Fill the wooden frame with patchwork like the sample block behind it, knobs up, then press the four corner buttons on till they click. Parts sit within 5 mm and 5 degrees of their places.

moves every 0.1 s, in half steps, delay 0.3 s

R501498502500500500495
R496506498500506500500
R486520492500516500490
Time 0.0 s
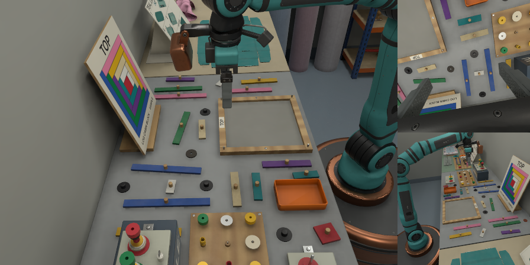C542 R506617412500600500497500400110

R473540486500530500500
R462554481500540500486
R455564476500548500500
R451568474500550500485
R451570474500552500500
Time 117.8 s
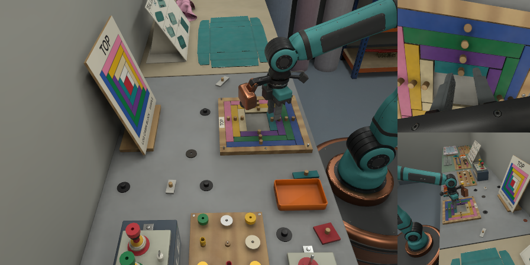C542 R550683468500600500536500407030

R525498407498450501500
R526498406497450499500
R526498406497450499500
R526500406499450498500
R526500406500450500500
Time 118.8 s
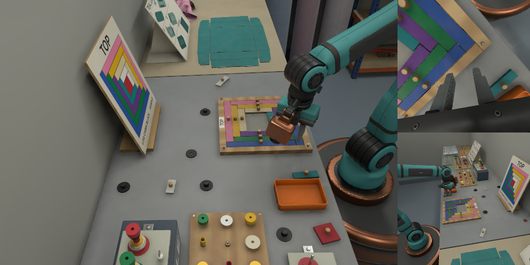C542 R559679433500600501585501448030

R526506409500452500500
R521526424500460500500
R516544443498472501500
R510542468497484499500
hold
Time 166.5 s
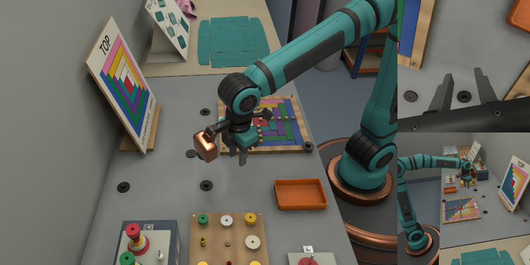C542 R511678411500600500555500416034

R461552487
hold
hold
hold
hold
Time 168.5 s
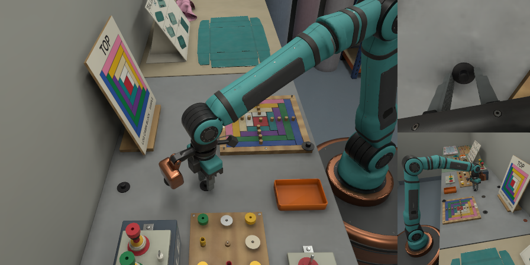C542 R490693404500600500555500416034

R501498502500500500466
hold
hold
hold
hold
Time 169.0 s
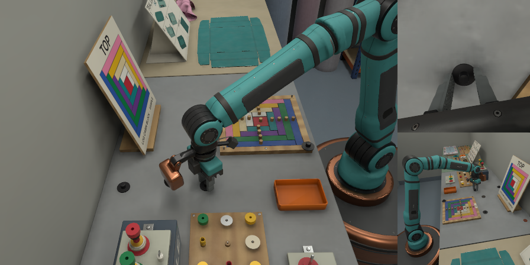C542 R490694404500600500555500416022

hold
R504466502
R506436510
R518408536
R529406566
R545428599
R554456622
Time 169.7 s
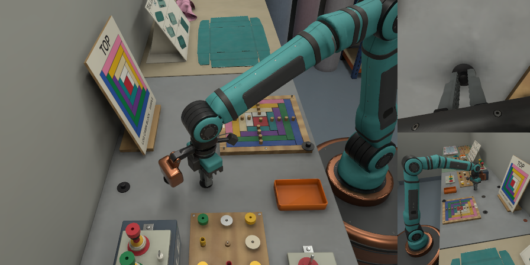C542 R490689404500600500555500416015

R560480635
R560496635
R551522612
R540542583
R523542549
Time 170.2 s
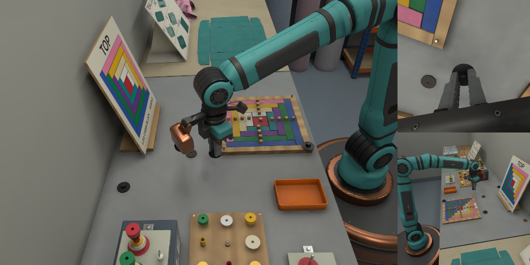C542 R499678424500600500555500416015

hold
hold
hold
hold
R503506501
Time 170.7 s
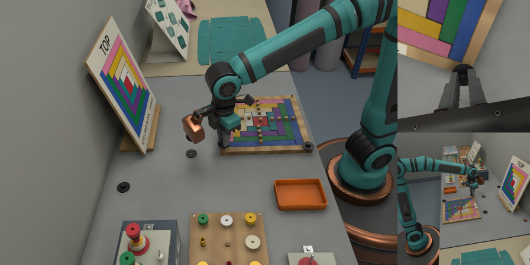C542 R505684437500600500555500416015

R503514501
R501520502
R501522502
R501520502
R503516501
R501512502
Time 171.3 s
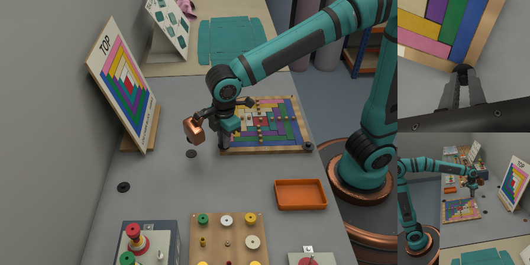C542 R505686438500600500555500416015

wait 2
R501506502
R501514502
R501520502
R501528502
R501532502
R501536502
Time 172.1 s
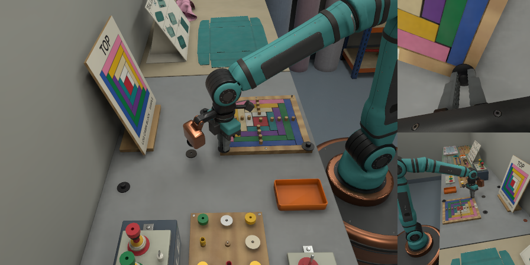C542 R505690437500600500555500416015

R501536502
R502532503
R502522503
R502510503
R502502503
R502494503
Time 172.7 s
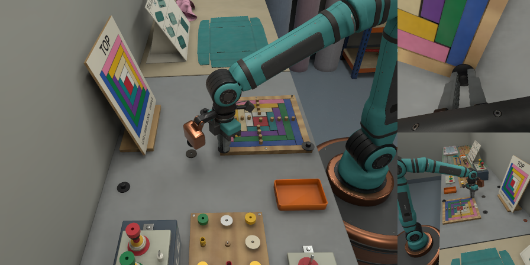C542 R505690437500600500555500416015

hold
hold
hold
R502494503500500500520
hold
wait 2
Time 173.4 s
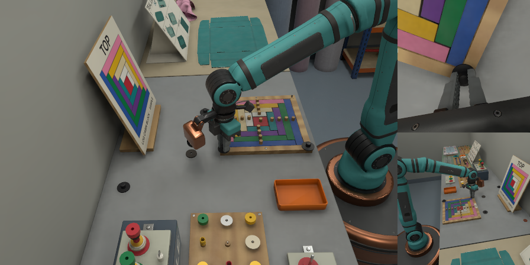C542 R505690437500600500555500416015

hold
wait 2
R499466498
R494438494500496500500
R473424484500482500500
R452434471500468500500
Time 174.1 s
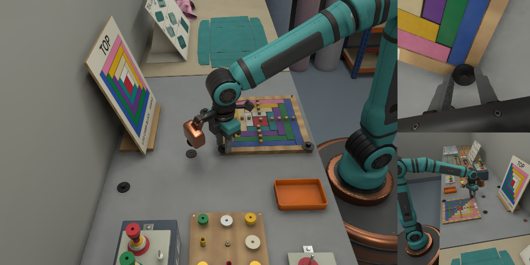C542 R505690438500600500555500416035

R431458461500456500500
R420478455500452500500
R418490452500450500500
R418496452500448500500
R416498451500448500500
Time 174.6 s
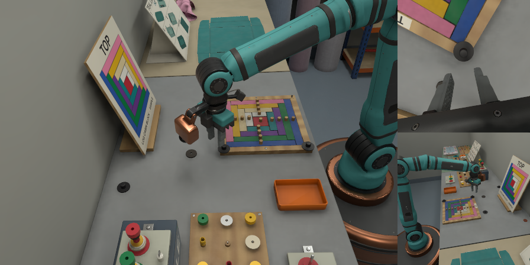C542 R497678433500600500568500427035

R416498451500448500500
R414498452498448501500
R413498451498448501500
R407498452498448501500
R400498449500448500500
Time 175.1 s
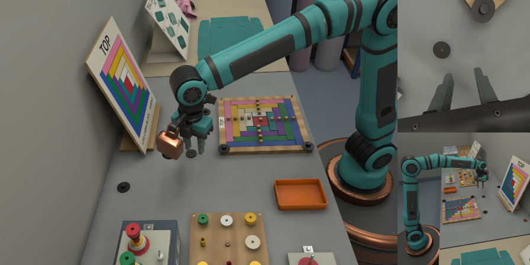C542 R481678424500600500589500454035

R388498449500450500500
R378498448500452500500
R369498452498460501500
R363498458498468501500
R358504465
